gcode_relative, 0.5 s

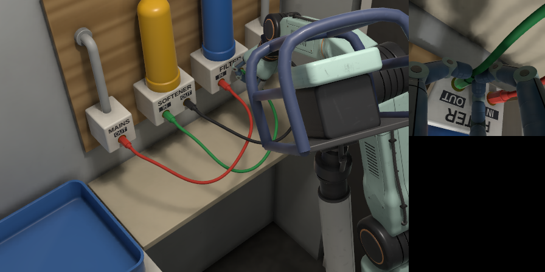R 519 -78 193, 44 4 -90, -10 100 0, 4, tips 0 -15 133, 3 4 133, -7 7 133. Camera -422 738 1276, 57 -40 -72, -62 -78 -6

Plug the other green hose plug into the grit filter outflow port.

G91 G1 X0.8 Y0.5 Z-1.0 A0.1 B0.3 C-0.1 S13.9
